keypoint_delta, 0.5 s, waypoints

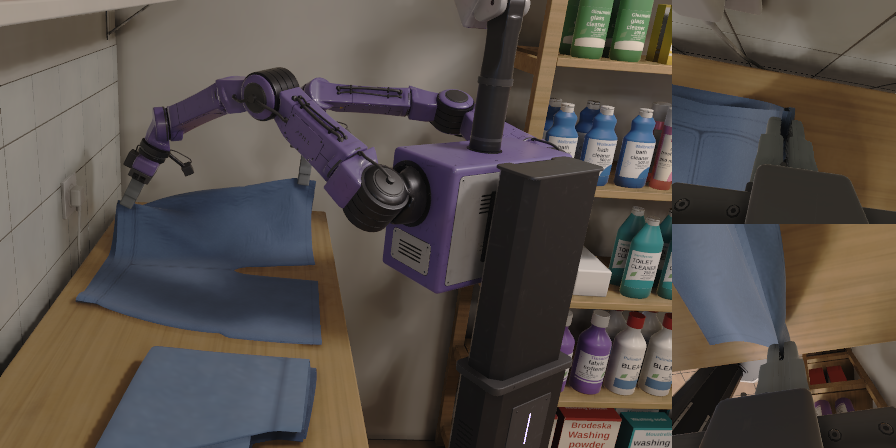R -46 457 1588, -8 99 -6, -7 6 100, 2. L -447 503 1460, -44 90 -3, -7 0 100, 8. Base. Camera 1492, 3 34 94, 100 -8 0

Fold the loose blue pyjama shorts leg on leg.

R510447439491497491491498482 L516472452485491493484491502 B500500500
